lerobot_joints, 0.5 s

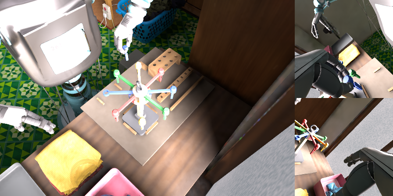R joints 59 86 -33 124 101 -50 -3, 447 -282 353, 26 22 -94, 72 61 34, 96, tips 15 -12 123, 21 106 124, 4 106 125. L joints 98 56 -66 124 112 -74 -11, 365 139 343, 0 0 -100, -16 99 0, 14, tips 15 -31 124, 21 -62 125, 3 -59 125. Torso joints 321. Base. Camera 878 -238 991, -37 37 -85, 68 73 2
{"right_j1.pos": 58.6, "right_j2.pos": 86.1, "right_j3.pos": -33.4, "right_j4.pos": 124.1, "right_j5.pos": 100.8, "right_j6.pos": -50.0, "right_j7.pos": -2.6, "right_grip.pos": 100, "right_thumb_x.pos": 15.0, "right_thumb_y.pos": -12.0, "right_thumb_z.pos": 123.1, "right_index_x.pos": 21.2, "right_index_y.pos": 105.6, "right_index_z.pos": 124.2, "right_middle_x.pos": 4.1, "right_middle_y.pos": 106.3, "right_middle_z.pos": 125.3, "left_j1.pos": 97.9, "left_j2.pos": 56.4, "left_j3.pos": -66.1, "left_j4.pos": 123.7, "left_j5.pos": 112.0, "left_j6.pos": -74.1, "left_j7.pos": -10.5, "left_grip.pos": 15, "left_thumb_x.pos": 15.4, "left_thumb_y.pos": -31.2, "left_thumb_z.pos": 123.8, "left_index_x.pos": 20.8, "left_index_y.pos": -62.1, "left_index_z.pos": 125.1, "left_middle_x.pos": 3.4, "left_middle_y.pos": -58.8, "left_middle_z.pos": 124.8, "t1.pos": 320.7, "forward.pos": 0.0, "left.pos": 0.0, "turn_left.pos": 0.0}

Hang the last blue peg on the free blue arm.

{"right_j1.pos": 58.7, "right_j2.pos": 86.1, "right_j3.pos": -33.2, "right_j4.pos": 124.1, "right_j5.pos": 100.9, "right_j6.pos": -50.1, "right_j7.pos": -2.6, "right_grip.pos": 100, "right_thumb_x.pos": 15.0, "right_thumb_y.pos": -12.0, "right_thumb_z.pos": 123.1, "right_index_x.pos": 21.2, "right_index_y.pos": 105.6, "right_index_z.pos": 124.3, "right_middle_x.pos": 4.0, "right_middle_y.pos": 106.3, "right_middle_z.pos": 125.3, "left_j1.pos": 107.2, "left_j2.pos": 30.2, "left_j3.pos": -73.3, "left_j4.pos": 107.4, "left_j5.pos": 99.7, "left_j6.pos": -71.2, "left_j7.pos": 10.7, "left_grip.pos": 0, "left_thumb_x.pos": 17.3, "left_thumb_y.pos": -48.3, "left_thumb_z.pos": 118.0, "left_index_x.pos": 20.3, "left_index_y.pos": -50.7, "left_index_z.pos": 121.2, "left_middle_x.pos": 4.7, "left_middle_y.pos": -53.8, "left_middle_z.pos": 122.3, "t1.pos": 319.9, "forward.pos": 0.0, "left.pos": 0.0, "turn_left.pos": 0.0}
